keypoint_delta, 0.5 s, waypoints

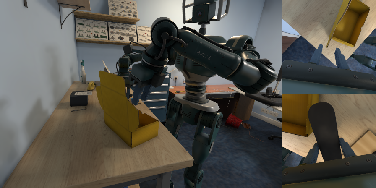R -99 278 825, -1 100 -2, -92 -1 40, 58. L 5 145 423, -22 92 31, 65 -9 75, 36. Base. Camera 1267, 2 29 96, 100 -5 0

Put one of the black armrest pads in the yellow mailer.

R545492359500500559509500444 L500500500500500500500500500 B500500500
